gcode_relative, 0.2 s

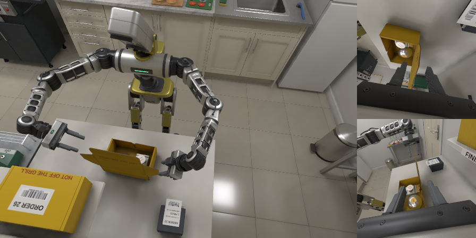R 553 -174 320, 6 91 -41, 100 -7 0, 50. L 576 192 229, -4 -64 -77, 100 -6 0, 45. Base. Camera 899 276 1118, -56 -5 -83, -13 99 4

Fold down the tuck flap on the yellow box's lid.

T1 G91 G1 X0.4 Y21.1 Z-9.8
T2 G91 G1 X-1.2 Y-16.2 Z-19.7
